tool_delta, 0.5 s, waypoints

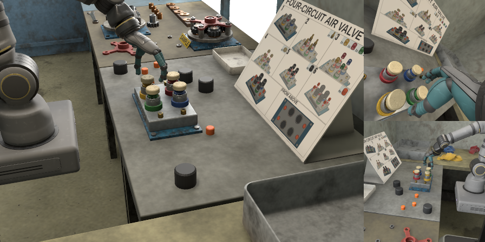R -92 437 1037, 0 100 0, 84 0 -55, 66, tips 12 0 104, 20 78 106, 5 78 105. Base. Camera 562, -1 49 87, 100 2 0

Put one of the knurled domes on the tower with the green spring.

R364658513500500501501t500500500i500500500m500500500 B500500500
